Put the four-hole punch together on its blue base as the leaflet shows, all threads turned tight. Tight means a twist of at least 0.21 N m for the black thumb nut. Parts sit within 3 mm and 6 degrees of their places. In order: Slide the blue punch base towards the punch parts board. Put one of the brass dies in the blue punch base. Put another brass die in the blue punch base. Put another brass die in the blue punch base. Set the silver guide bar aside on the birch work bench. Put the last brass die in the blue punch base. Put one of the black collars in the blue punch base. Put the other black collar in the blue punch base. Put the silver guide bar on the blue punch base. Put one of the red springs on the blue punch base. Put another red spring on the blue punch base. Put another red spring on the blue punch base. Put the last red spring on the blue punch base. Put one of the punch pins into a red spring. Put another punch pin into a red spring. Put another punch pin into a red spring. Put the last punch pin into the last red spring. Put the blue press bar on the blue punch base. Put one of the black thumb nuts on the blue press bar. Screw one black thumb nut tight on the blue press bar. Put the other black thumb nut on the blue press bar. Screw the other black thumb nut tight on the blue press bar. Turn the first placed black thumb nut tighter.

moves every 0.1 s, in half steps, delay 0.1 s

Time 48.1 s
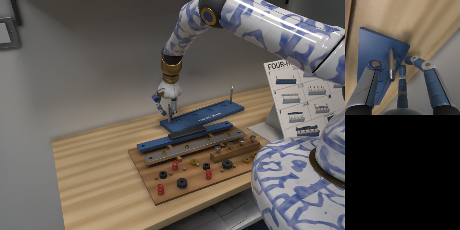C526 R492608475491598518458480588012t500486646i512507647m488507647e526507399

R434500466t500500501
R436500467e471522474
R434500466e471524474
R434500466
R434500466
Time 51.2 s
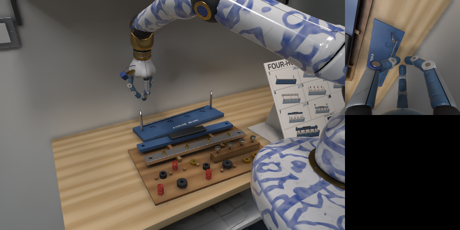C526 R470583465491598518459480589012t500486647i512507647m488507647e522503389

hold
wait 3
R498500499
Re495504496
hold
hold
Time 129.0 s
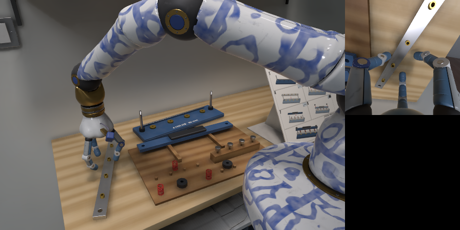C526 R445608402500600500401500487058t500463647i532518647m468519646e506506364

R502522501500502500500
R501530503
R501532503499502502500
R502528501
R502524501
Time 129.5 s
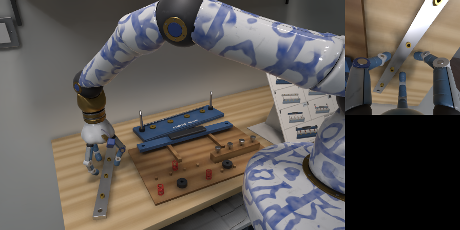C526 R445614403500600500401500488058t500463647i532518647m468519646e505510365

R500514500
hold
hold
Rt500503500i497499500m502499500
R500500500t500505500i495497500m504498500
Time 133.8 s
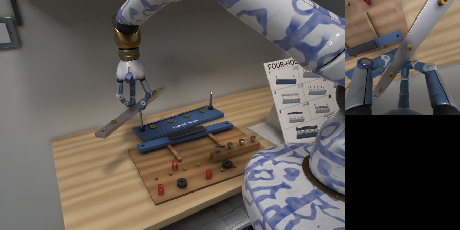C526 R469579435499600500410500543021t500470646i503512641m492512642e519491375

R556498571500526500500
R556500571500526500500
R554502570500526500500
R554504570500526500500
R556508571500526500500e511530543
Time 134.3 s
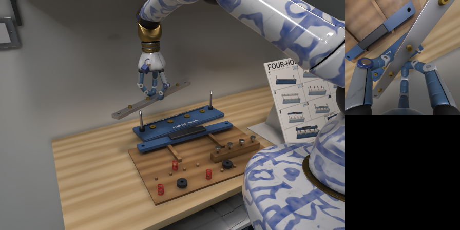C526 R484578454500600500423500564021t500470646i503512641m492512642e523494386

R555510569502526501500e512530541
R550514565503524499500e519530546
R547516561501524498500e520536547
R540516552500520500500
R532518540502516501500
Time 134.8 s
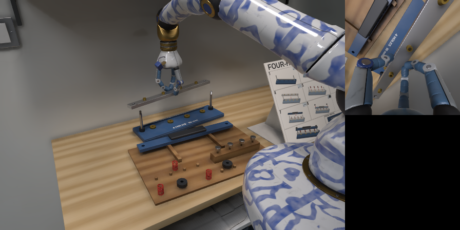C526 R497582472501600500441501581021t500470646i503512642m492512641e527503399

R519516523502510501500
R509514510
R501508503500502500500
hold
hold
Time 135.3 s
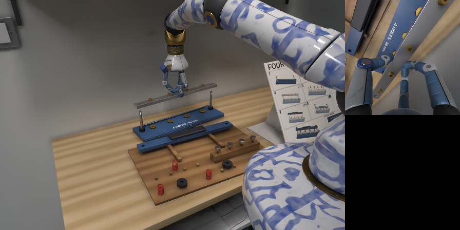C526 R502587479500600500448500585021t500470646i503512642m492512642e530508404

hold
R501498498508498507500
R501500496515498512500
R502500494512498507500
R503504497
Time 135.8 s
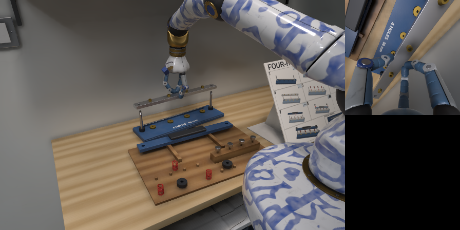C526 R502588478495600506448492585021t500470646i503512641m492512642e529503401

R500510500500500500500
R500514500
R500516500
R501516498t500524490i488482487m513487489
R501516498
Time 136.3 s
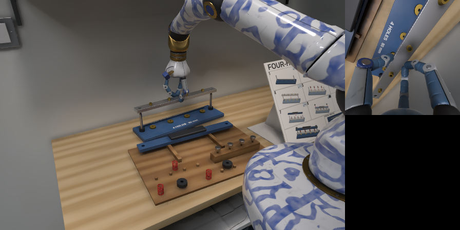C526 R502592478495600507447491585021t500470646i503512642m492512642e529503400

R501514498
R500514500
R500516500
R502520501
R502526501
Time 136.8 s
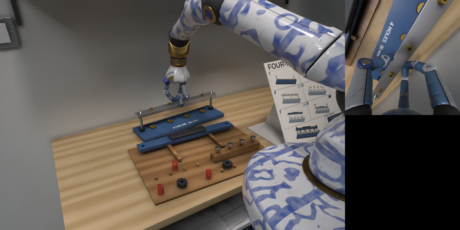C526 R502597478495600507447491585021t500470646i503512642m492512641e528506401

R500530500
R500528500
R500526500
R500526500
R500520500
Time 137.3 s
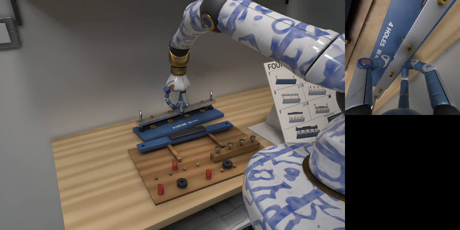C526 R502605478495600507447491585021t500470646i503511642m492512641e528510403

R500514500
R500510500
R500506500
R500502500
hold
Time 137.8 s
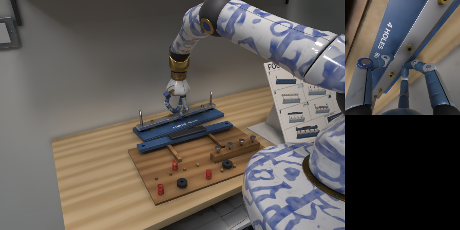C526 R502609478495600507447491585021t500470646i503512642m492512641e527512404

hold
R500502500t500513496i493492494m507493495
Rt500500501i499500500m501500500
Rt500499500i501500500m499500500
Rt500499499i502501500m498501500
Rt500498499i502501500m498501500
Rt500498500i502502500m498502500
Rt500491500i517506503m485506503
Rt500491500i527511504m479507504
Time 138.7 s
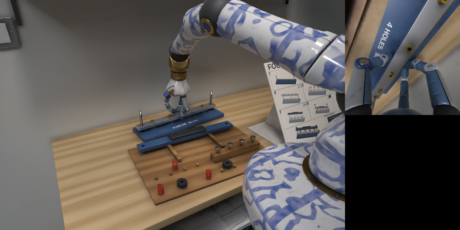C526 R502609478495600507447491585027t500467646i505513642m490513642e527512404

Rt500494500i524506504m482505504
Rt500500501i514502502m490502502
R500490500t500503500i505498501m496500501
R500476500t500504500e497490492
R501464492500492500500t500504500i496497501m504497501
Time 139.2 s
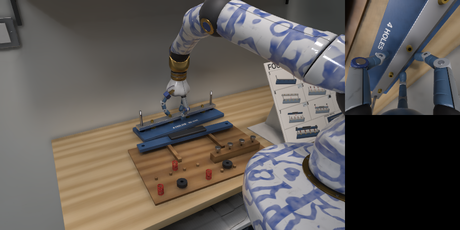C526 R502609478495600507447491585059t500460647i531519646m470519646e527512404

R500456478498480499500t500509500i491494500m509494500
R500458457499466497500t500512500i490494500m510494500
R495468429499452497500t500512500i490494500m509494500
R494478410497444497500t500505500i495497500m504497500
R494484399497438497500t500505500i496497500m503498500
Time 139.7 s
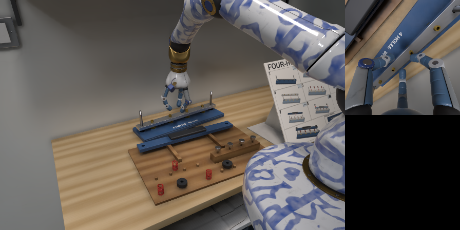C526 R502600471494600506432492573039t500472647i523514647m477513647e528499397

R494490395498434495500t500504499i495497498m505497498
R495496393498432495500t500510496i488493494m512493494e507448449
R493500392498432495500t500502499i497499499m502499499
R494502390498434495500t500505498i493496497m506496497
R495502393498434495500t500497502i506504503m494504503
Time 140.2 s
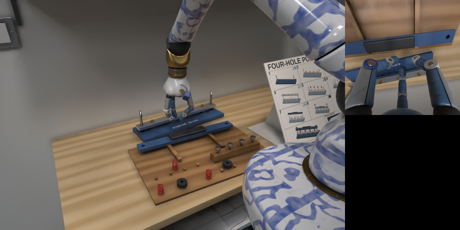C526 R500597441495600501401495515015t500482644i512507643m488507643e530483383

R495506393500434496500t500497502m495503503
R493510396500436496500
R494510401500438496500
R496512412501446496500
R497516426501454496500
